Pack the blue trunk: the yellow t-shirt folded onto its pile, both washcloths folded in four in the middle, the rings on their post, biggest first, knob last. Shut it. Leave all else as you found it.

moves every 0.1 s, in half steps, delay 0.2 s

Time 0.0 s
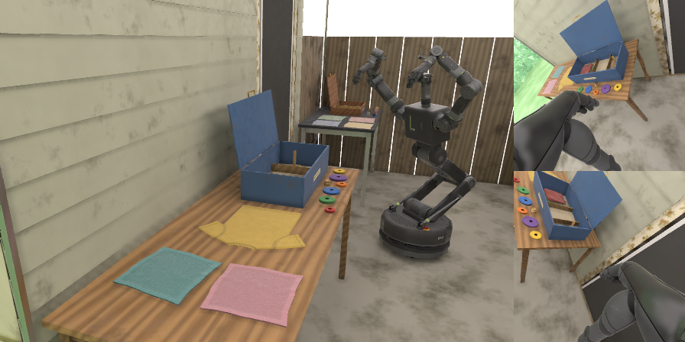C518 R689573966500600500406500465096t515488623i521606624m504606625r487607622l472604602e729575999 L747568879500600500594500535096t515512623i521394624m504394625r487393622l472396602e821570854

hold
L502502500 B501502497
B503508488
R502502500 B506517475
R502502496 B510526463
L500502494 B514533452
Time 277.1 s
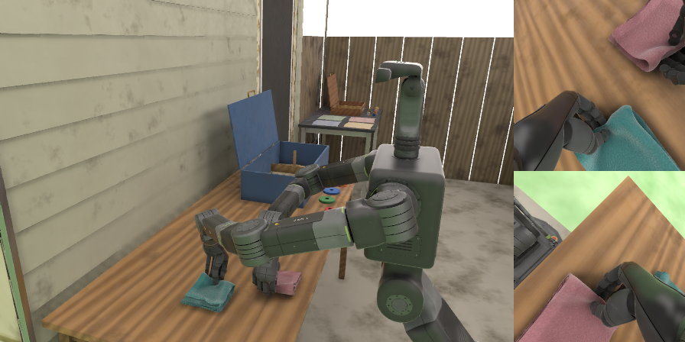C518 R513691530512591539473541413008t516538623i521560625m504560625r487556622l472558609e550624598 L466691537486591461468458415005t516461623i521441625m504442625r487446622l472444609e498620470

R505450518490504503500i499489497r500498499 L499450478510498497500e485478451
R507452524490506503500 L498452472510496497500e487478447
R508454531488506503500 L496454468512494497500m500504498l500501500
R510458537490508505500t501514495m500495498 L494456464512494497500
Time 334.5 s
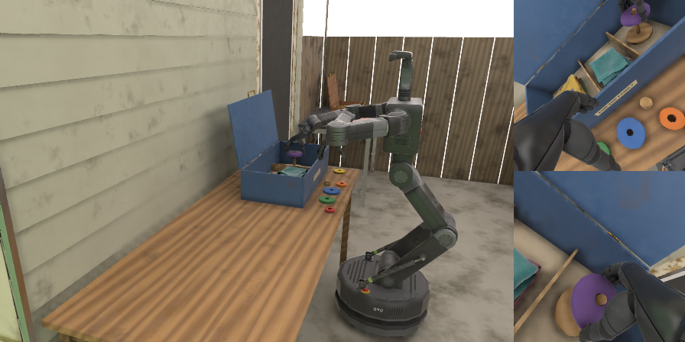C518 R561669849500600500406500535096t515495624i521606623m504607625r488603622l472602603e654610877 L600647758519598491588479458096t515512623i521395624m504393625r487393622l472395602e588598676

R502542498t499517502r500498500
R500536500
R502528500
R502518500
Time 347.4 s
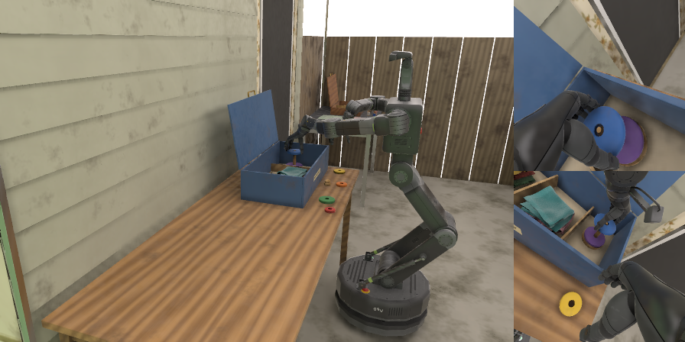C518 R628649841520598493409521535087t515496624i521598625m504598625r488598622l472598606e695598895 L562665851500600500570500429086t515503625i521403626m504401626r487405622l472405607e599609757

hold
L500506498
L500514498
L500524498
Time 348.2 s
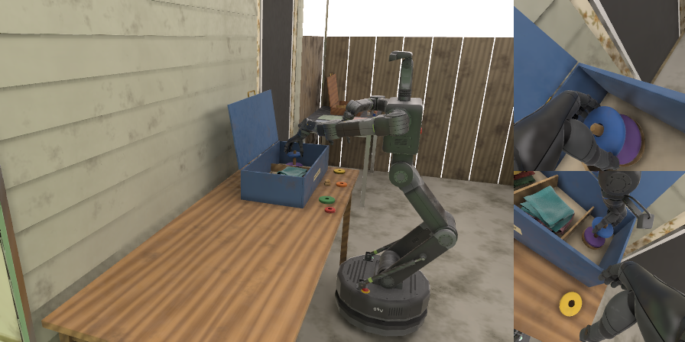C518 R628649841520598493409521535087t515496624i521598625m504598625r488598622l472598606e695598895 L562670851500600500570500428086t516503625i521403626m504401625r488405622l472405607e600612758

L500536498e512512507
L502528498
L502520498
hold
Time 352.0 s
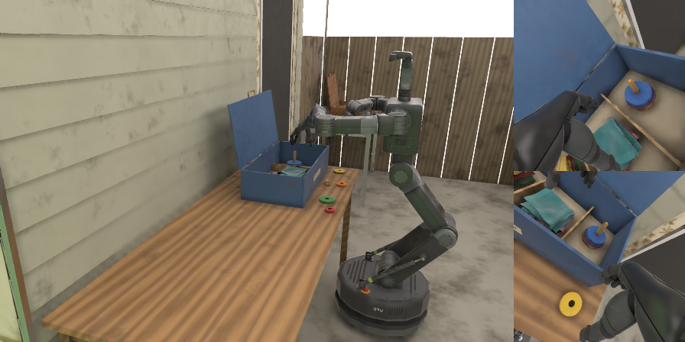C518 R628649841520598493409521535087t515496624i521598625m504598625r488598622l472598606e695598895 L568644812503600497579496439096t516511623i521395625m504395625r488394621l472397603e582599720

L510496404498490496500t499500500i500500501m501500500e503492418
L512496407496490496500t499500500m500501500e507492420
L512498407496490494500r500501500l500501500e511494421
L514498407496490494500e515494421
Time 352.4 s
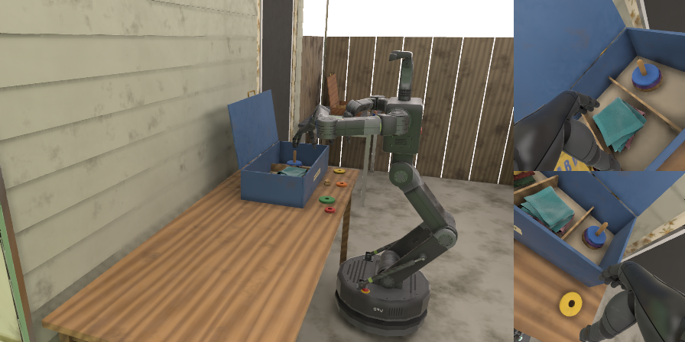C518 R628649841520598493409521535087t515496624i521598625m504598625r488598622l472598606e695598895 L570643793506600496583493445096t515509624i521397625m504396625r488395622l472397603e581598704

L514498407496490496500t500499500m500501500e519496417
L518498407496490496500t500496501i500501500e523496419
L520500409498490496500t500499500i500499500e527496420
L524502409498490496500l500502502
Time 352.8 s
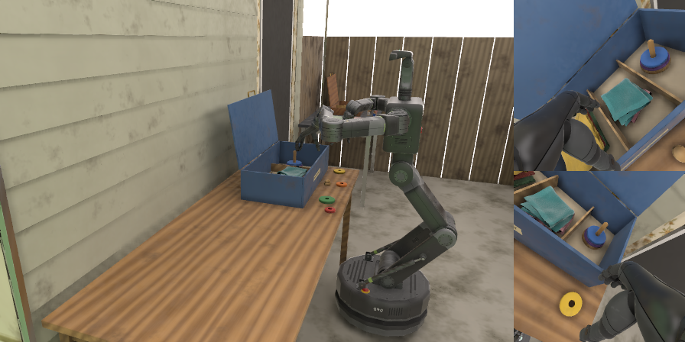C518 R628649841520598493409521535087t515496624i521598625m504598625r488598622l472598606e695597894 L572642775509599495586490450096t515510624i521398625m504396625r488396622l472398603e584597688

L526504407496492494500
L530506404496492494500t500501500
L534510402496492494500l500499499
L538514402496490494500l500498499
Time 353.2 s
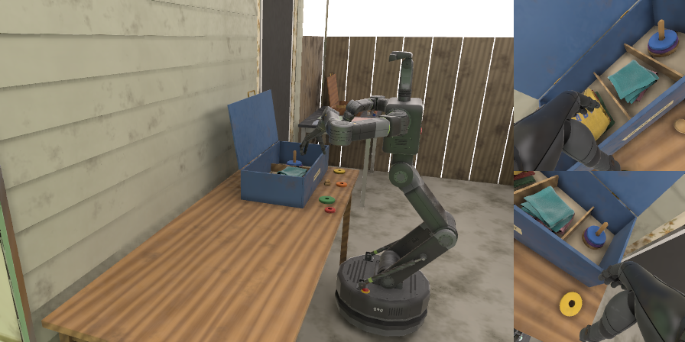C518 R628649841520598493409521535087t515496624i521598625m504598625r488598622l472598606e695598895 L577642757512599494589486456096t515509624i521398626m504397625r488396622l472399604e590597671

L538516408496490494500
L535520420496490492500l500499500
L532526434496492494500
L527542450500494500500
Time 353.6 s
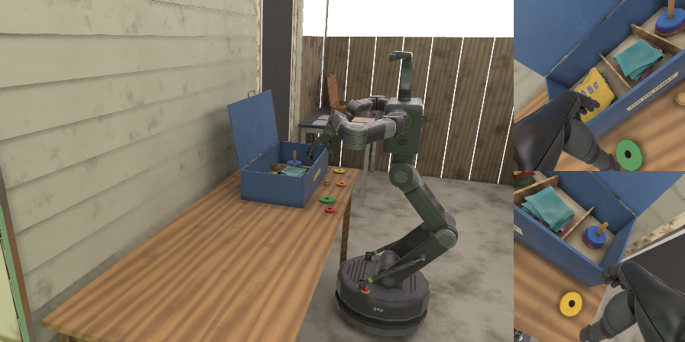C518 R628649841520598493409521535087t515496624i521598625m504598625r488598622l472598606e695598895 L584645738516598493591482463096t515510624i521398626m504397625r488396622l472397603e602597654

L524562461502498508500
L518584473503500512500
L513596483505500514500
L511598491505500514500
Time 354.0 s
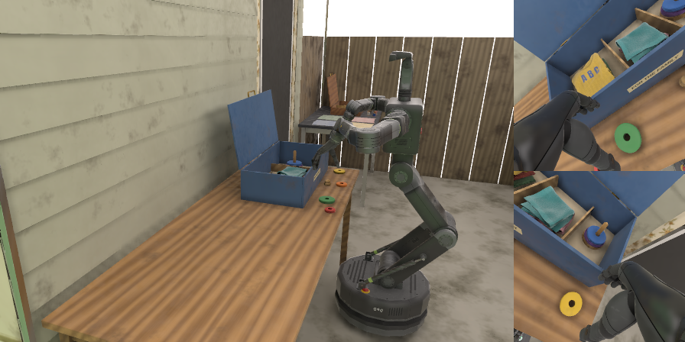C518 R628649841520598493409521535087t515496624i521598625m504598625r488598622l472598606e695598895 L589654728515599494592484465096t515510624i521398626m504397625r488396622l472398603e613598644

L508594495505500514500e504518498
L506584496505500512500e500520504
L504574498505500512500
L504558500504500508500
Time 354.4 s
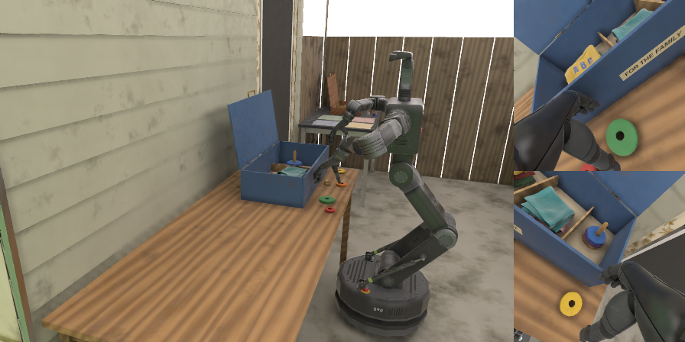C518 R628649841520598493409521535087t515496624i521598625m504598625r488598622l472598606e695598895 L591673726506600497594494465096t515510624i521398626m504397625r488396622l472398603e616603642

L500542500502500506500
L498524500502500504500
hold
L500502500
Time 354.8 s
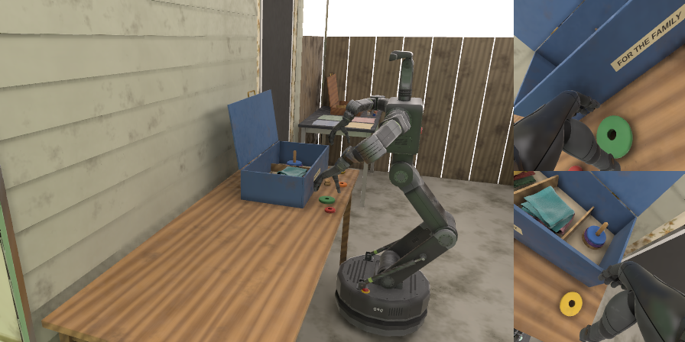C518 R628649841520598493409521535087t515496624i521598625m504598625r488598622l472598606e695598895 L591683726501600500594499465096t515510624i521398626m504397625r488396622l472398603e616607643

hold
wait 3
L498502502
hold
hold
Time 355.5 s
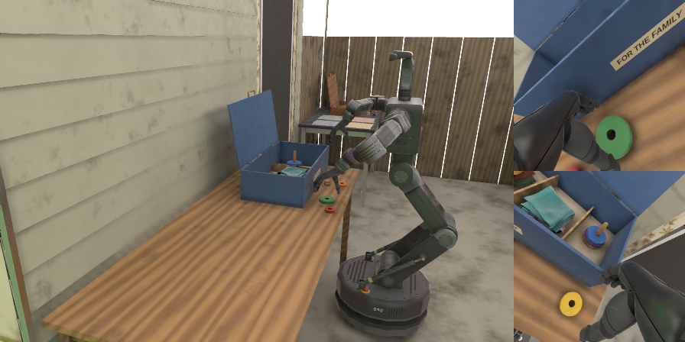C518 R628649841520598493409521535087t515496624i521598625m504598625r488598622l472598606e695598895 L591683726500600500594500465096t515510624i521398626m504397625r488396622l472398603e616607643

hold
L500516500t500499500i500499500m500501500r500501500
L502530500t500498501i500501500m500502500r500502500
L502538500t500495501i499500500m500501500l500501501
L500538498t500498500i500501500m500502500r500502500l499500500
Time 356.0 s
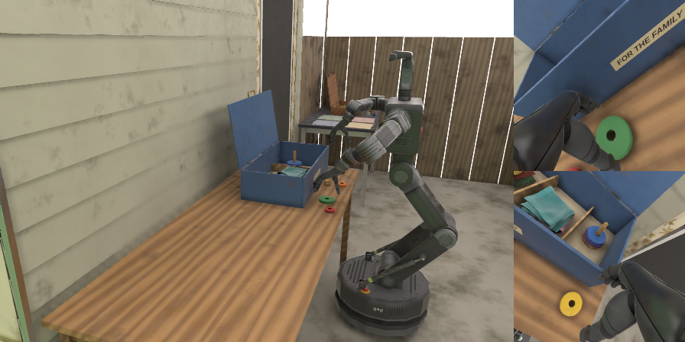C518 R628649841520598493409521535087t515496624i521598625m504598625r488598622l472598606e695598895 L591684727500600500594500465096t515509624i521398626m504397625r488396622l472398603e616608644

L500538498t500496501i500501500m500501500l500502501
L502536498t500492502i500505501m500502500
L502524500t500486503i500507502m500503501
Lt500487502i500507502m500504501
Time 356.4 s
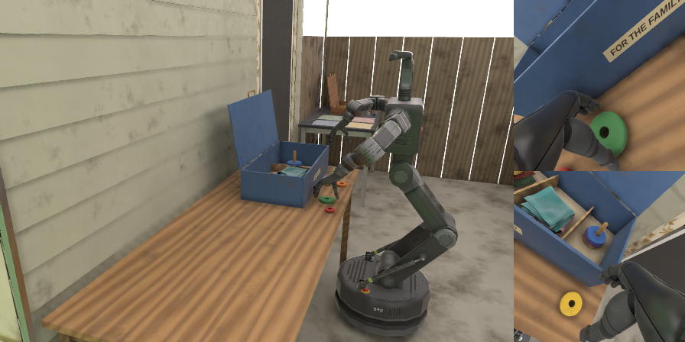C518 R628649841520598493409521535087t515496624i521598625m504598625r488598622l472598606e695598895 L591691726500600500594500465092t515506624i521399626m504399625r488398621l472400604e615611645

Lt500507498i500498499m500500499r500503500l499500500
Lt500505499i500501499m500500499r500506500l500502501
Lt500497500i500504500m500501499
Lt500486502i500508501m500505501
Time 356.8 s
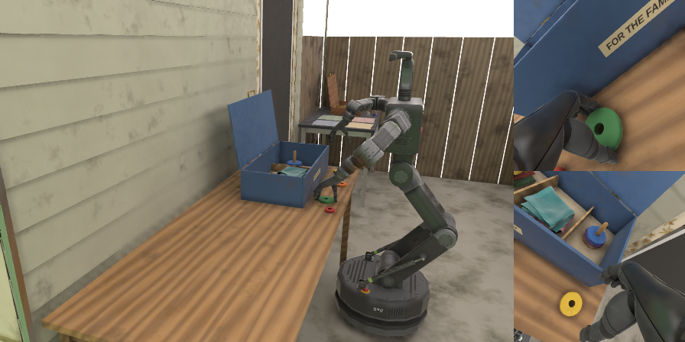C518 R628649841520598493409521535087t515496624i521598625m504598625r488598622l472598606e695598895 L591694726500600500594500465080t515497627i521403627m504402626r488399621l472402605e614612646

Lt500486501
Li500507500m500504500r500503500l500502501
Lt501491500
Li499508501m500504500l500502501
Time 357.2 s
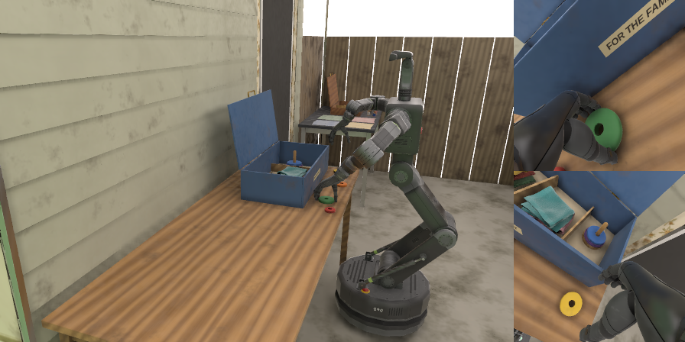C518 R628649841520598493409521535087t515496624i521598625m504598625r488598622l472598606e695598895 L591694726500600500594500465076t515496627i521405626m504404626r488404621l472404606e614612646

Lt501489500i499508501m500504500r500502500l500502501
hold
hold
Lt500489500i500509500r500501500
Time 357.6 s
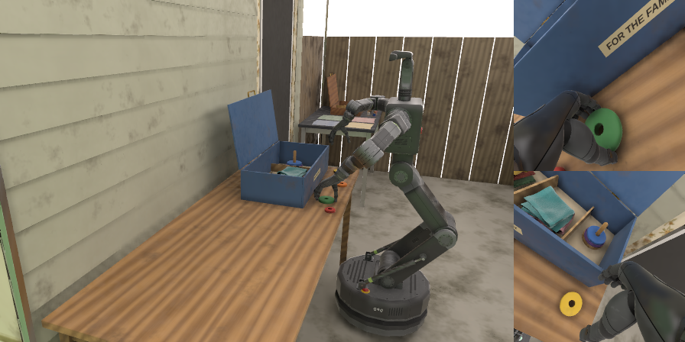C518 R628649841520598493409521535087t515496624i521598625m504598625r488598622l472598606e695598895 L591694726500600500594500465076t515496626i521406626m504405625r488408621l472406608e614612646

Ll500501500
Lt500488500m500504500
hold
Lt500487500m500505500r500502500l500501501
hold
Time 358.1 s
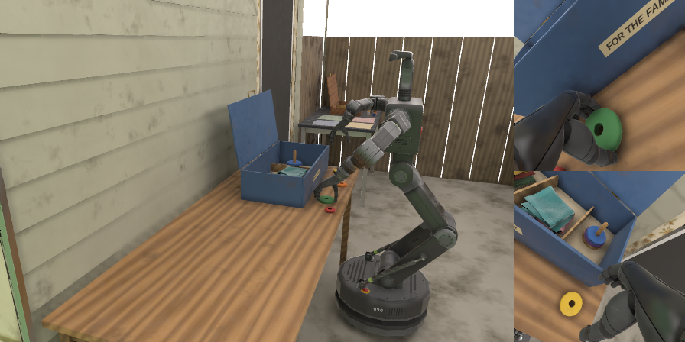C518 R628649841520598493409521535087t515496624i521598625m504598625r488598622l472598606e695598895 L591694726500600500594500465075t515496626i521407626m504405625r488409621l473408608e614612646

L500496500
L498484500
L498468502498500498500t501486500i499509501
L498450502498500494500
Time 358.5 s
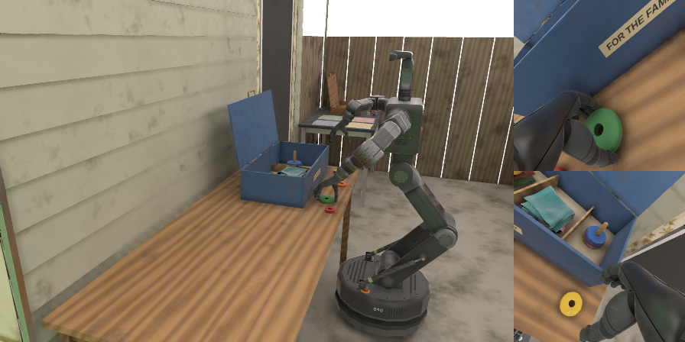C518 R628649841520598493409521535087t515496624i521598625m504598625r488598622l472598606e695598895 L591693726500600500594500465075t515497625i521407626m504406625r488410621l473409609e614612646

L496436502496500492500
L494424504496500492500t500486500r500502500
L494418506497502490500
L494416508495502488500
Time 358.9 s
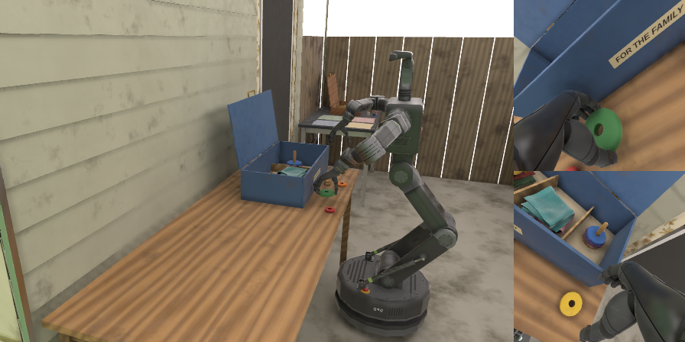C518 R628649841520598493409521535087t515496624i521598625m504598625r488598622l472598606e695598895 L591683727504600499594496465075t515496625i521407626m504406625r488410621l473409609e615608644

L491414509495502488500e490466501
L491416513495504488500
L491414519495504488500
L490414525495506488500
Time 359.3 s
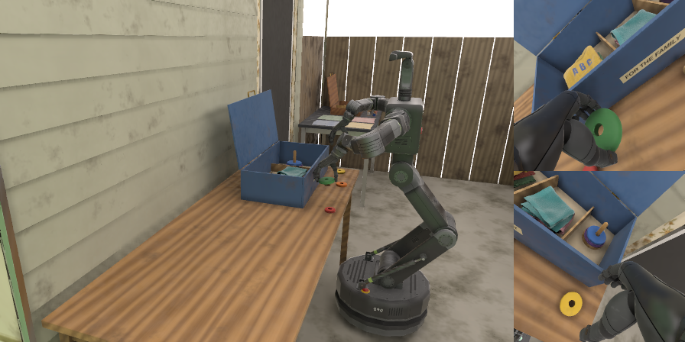C518 R628649841520598493409521535087t515496624i521598625m504598625r488598622l472598606e695598895 L590666728511599496593488464075t515496625i521407626m504406625r488410621l473409609e615602643

L488422533495508490500
L485440543496510492500
L485460553498510496500
L482472565502510500500
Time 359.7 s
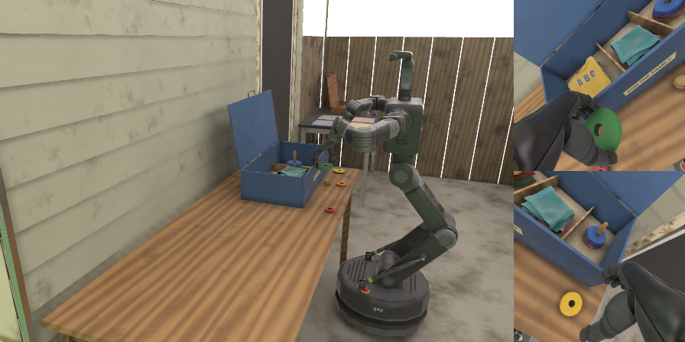C518 R628649841520598493409521535087t515496624i521598625m504598625r488598622l472598606e695598895 L588650733518598491590480461075t515496625i521407626m504406625r488410621l473409609e609598647

L481482575502510504500e444492563
L481486585504510504500
L478488591504510506500
L478492593504508504500
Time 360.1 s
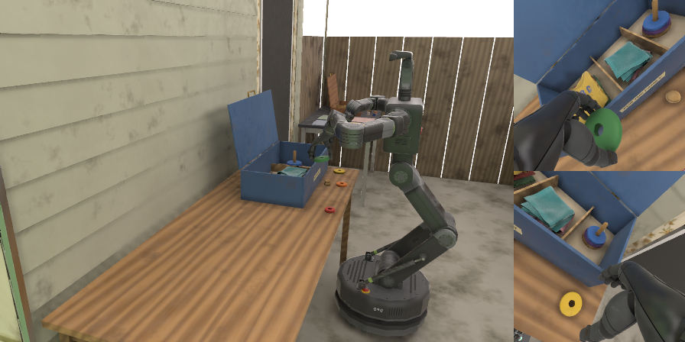C518 R628649841520598493409521535087t515496624i521598625m504598625r488598622l472598606e695598895 L584644746517598491587480454075t515496625i521407626m504406625r488410621l473409609e599596658

L480496591504508506500
L483498589504508506500t499485500m501505500r500502500
L485500585504508504500
L485502583504508504500e473498575
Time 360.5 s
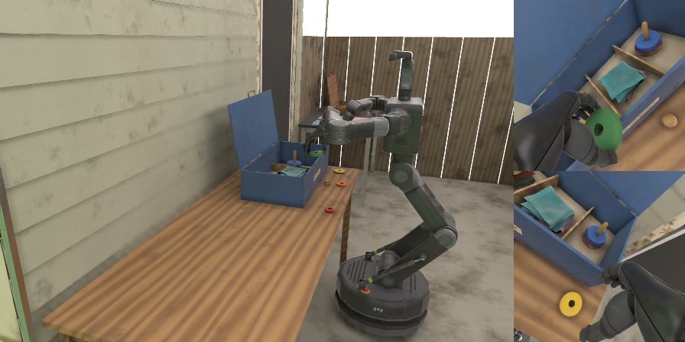C518 R628649841520598493409521535087t515496624i521598625m504598625r488598622l472598606e695598894 L580643764514599492584484449075t515496625i521407626m504406625r488410621l473409609e589596674

L487504583504508504500
L487504583504508506500
L489502585504508504500
L489504585504508504500
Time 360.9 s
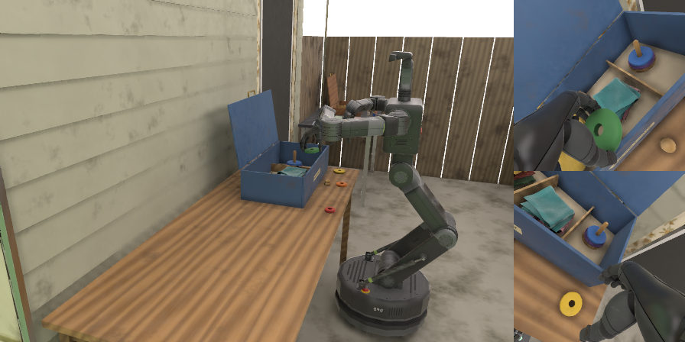C518 R628649841520598493409521535087t515496624i521598625m504598625r488598622l472598606e695598895 L577643781511599493582487444075t515496625i521407626m504406625r487410621l473409609e583596690

L489504583504506504500
L487506583504506506500
L487506583504508506500e501500576
L487506583504508504500e504498572
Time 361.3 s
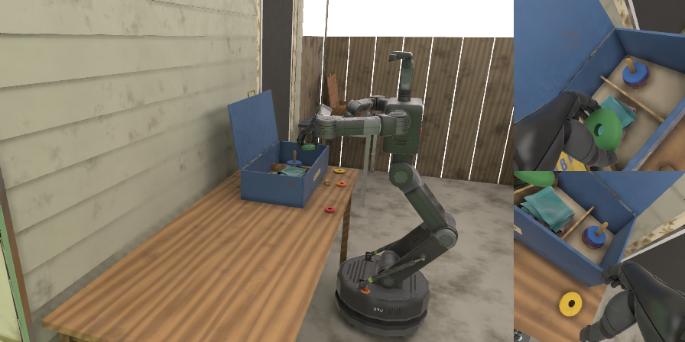C518 R628649841520598493409521535087t515496624i521598625m504598625r488598622l472598606e695598895 L575644798508600494579490440075t515496625i521407626m504406625r487410621l473409609e581598705

L483504581504508504500e508500573
L481508579504506504500e510504571
L481508581504506504500e514504571
L479514581504508504500e516506569
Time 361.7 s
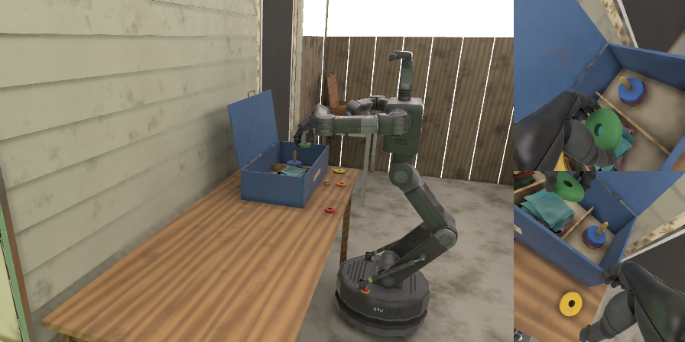C518 R628649841520598493409521535087t515496624i521598625m504598625r488598622l472598606e695598895 L572645815505600496576493435075t515496625i521407626m504406625r487410621l473409609e582598720

L477516583504508504500
L475520581506508504500
L477522579506506504500
L479526573504506504500
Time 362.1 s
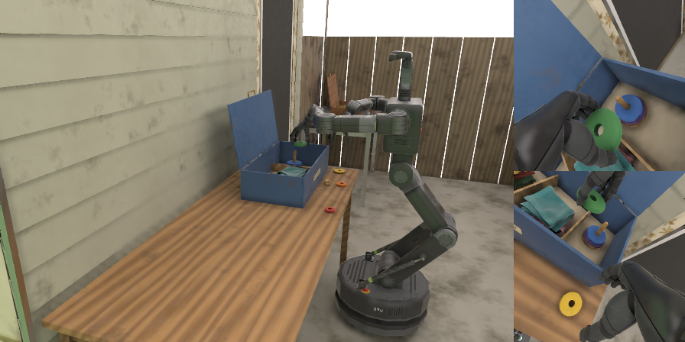C518 R628649841520598493409521535087t515496624i521598625m504598625r488598622l472598606e695598895 L567647831502600497573496432075t515496625i521407626m504406625r487410621l473409609e585599734

L482532567504506504500
L484536557
L487536541
L492532528
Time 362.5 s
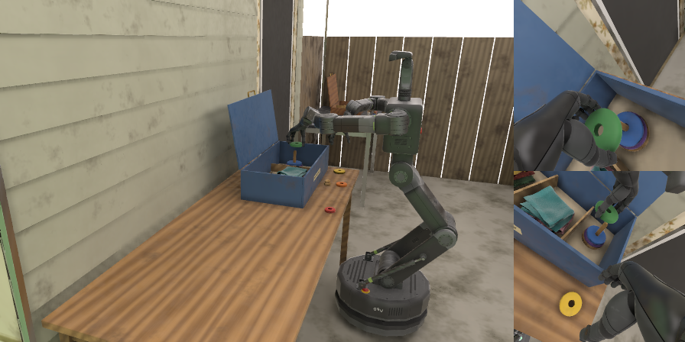C518 R628649841520598493409521535087t515496624i521598625m504598625r488598622l472598606e695598895 L563653846500600499570499428075t515496625i521407626m504406625r487410621l473409609e592602748

L495522516
hold
L500504500
hold
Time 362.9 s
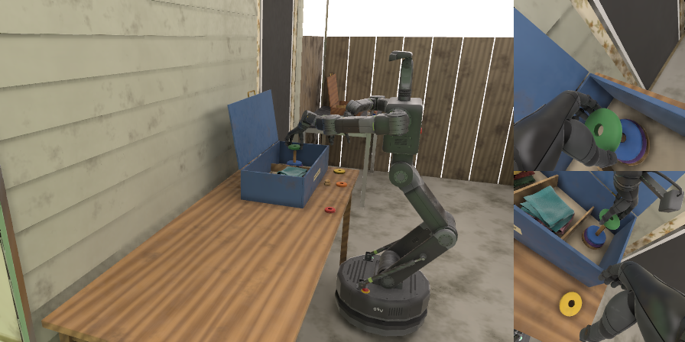C518 R628649841520598493409521535087t515496624i521598625m504598625r488598622l472598606e695598895 L562658851500600500570500428075t515496625i521407626m504406625r487410621l473409609e597605756

hold
hold
hold
L500498496t501485500i500510500m500505499r501502500
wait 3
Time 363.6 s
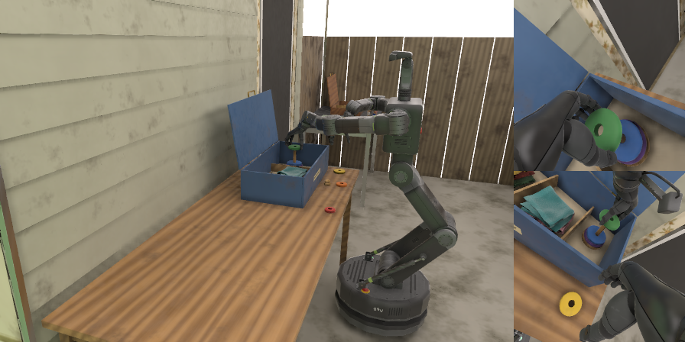C518 R628649841520598493409521535087t515496624i521598625m504598625r488598622l472598606e695598895 L562658851500600500570500428075t515496625i521407626m504406625r488410621l473409609e598606757

L500508498
L502516498
L502522496
L500522496
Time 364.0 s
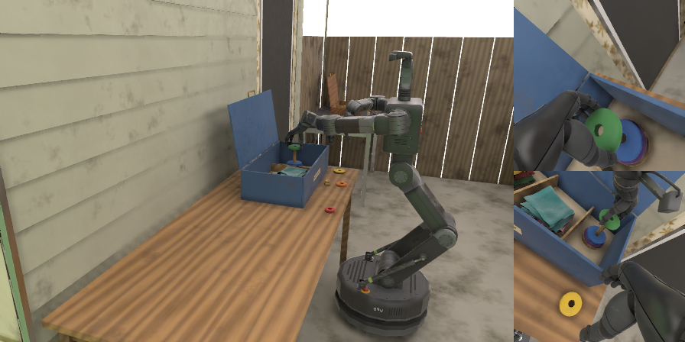C518 R628649841520598493409521535087t515496624i521598625m504598625r488598622l472598606e695598895 L562658851500600500570500428075t515497625i521408625m504407625r488411621l473409609e597606757

L500520498
L500522498
L502526498
L500532498
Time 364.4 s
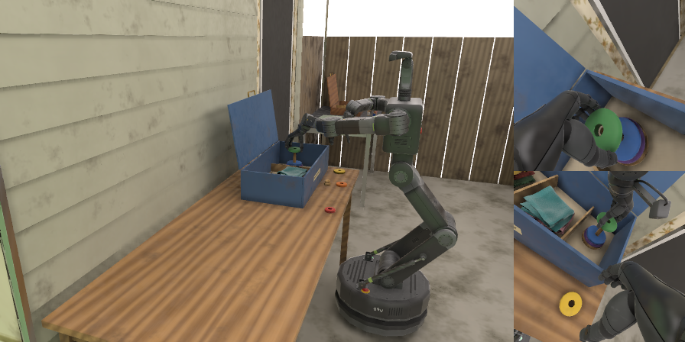C518 R628649841520598493409521535087t515496624i521598625m504598625r488598622l472598606e695598895 L562663851500600500570500428075t515497625i521408625m504407625r488411621l473409609e598608757

L500536498
L500536498e508512506
L502536498e508510506
L500536498
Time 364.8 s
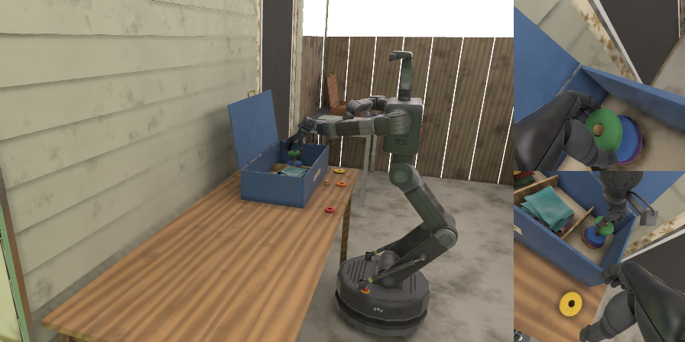C518 R628649841520598493409521535087t515496624i521598625m504598625r488598622l472598606e695598895 L562668851500600500570500428075t515497625i521408625m504407625r488411621l473409609e599611757

L502538498
L500534498
L500522498
hold
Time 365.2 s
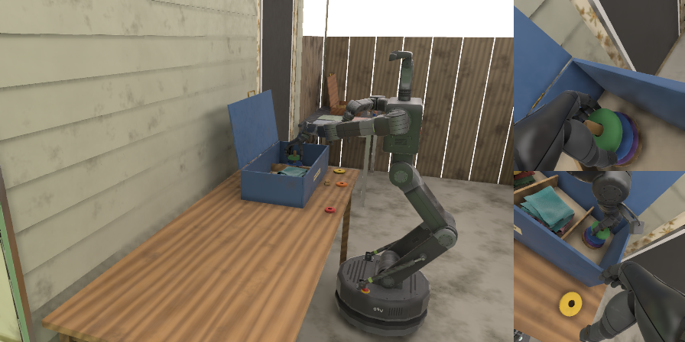C518 R628649841520598493409521535087t515496624i521598625m504598625r488598622l472598606e695598895 L562676851500600500570500428075t515497625i521408625m504407625r488411621l473409609e601614759

hold
hold
Lt501486500i499508501m500503500
Lt501487500
Lt500493500i500504500m500502500r500501500
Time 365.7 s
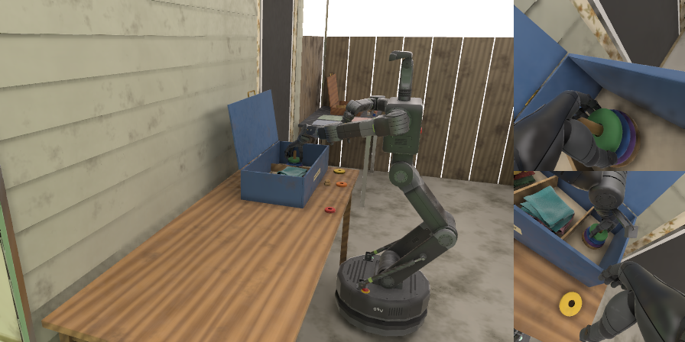C518 R628649841520598493409521535087t515496624i521598625m504598625r488598622l472598606e695598895 L562678851500600500570500428075t515497625i521408625m504407625r488411621l473409609e602615759

Lt499500500i500501500m500501500r500501500
Lt499501500i500499500m500499500r500499500l500499500
Lt500501500i500498500m500498500r500498500l500498499
Lt500501501i500498500m500497500r500496500l500497499
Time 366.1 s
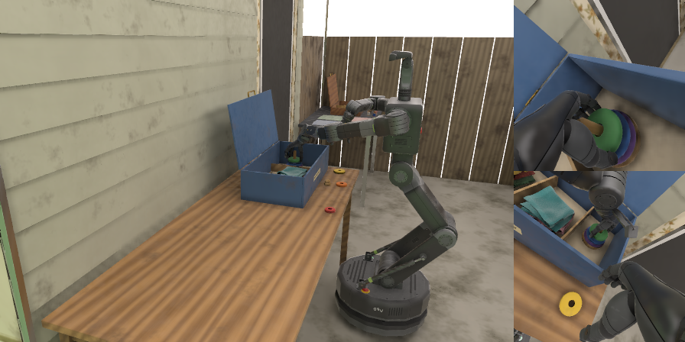C518 R628649841520598493409521535087t515496624i521598625m504598625r488598622l472598606e695598895 L562678851500600500570500428076t515498625i521407625m504406625r488411621l473409609e602615759

Lt500502501i500498500
Lt500502500i500497500m500497500r500495500l499495498
Lt500502499m500498500r500494500l500494497
Lt500505499i500496500m500496500r500492500l500493497
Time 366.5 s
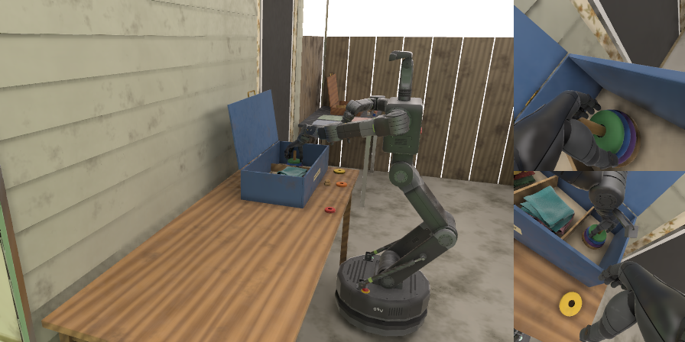C518 R628649841520598493409521535087t515496624i521598625m504598625r488598622l472598606e695598895 L562678851500600500570500428081t515500626i521405625m504404625r488408621l473407608e602615759

Lr500495500
hold
hold
L502494498t500501500
